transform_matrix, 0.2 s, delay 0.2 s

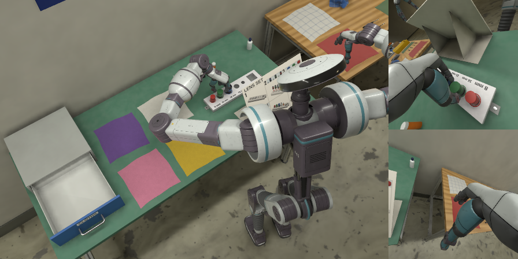R 518 -502 282, 0 0 -100, 99 -15 0, 119, tips 21 -14 152, 30 130 154, 6 130 155. L 625 163 81, 0 0 -100, 29 96 0, 25, tips 21 -27 153, 22 -90 155, 9 -56 79. Base. Camera -620 606 1742, 52 -11 -85, -28 -96 -5
right matrix: 0.146 0.989 -0.003 0.518 0.989 -0.146 -0.002 -0.502 -0.003 -0.003 -1.000 0.282; gripper: 0.119; thumb: 0.021 -0.014 0.152; index: 0.030 0.130 0.154; middle: 0.006 0.130 0.155
left matrix: -0.957 0.290 0.004 0.625 0.290 0.957 0.001 0.163 -0.004 0.002 -1.000 0.081; gripper: 0.025; thumb: 0.021 -0.027 0.153; index: 0.022 -0.090 0.155; middle: 0.009 -0.056 0.079
base: 0.000 0.000 0.000

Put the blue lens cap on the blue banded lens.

left matrix: -0.957 0.290 0.004 0.625 0.290 0.957 0.001 0.163 -0.004 0.002 -1.000 0.087; gripper: 0.028; thumb: 0.021 -0.024 0.153; index: 0.021 -0.091 0.155; middle: 0.009 -0.055 0.092
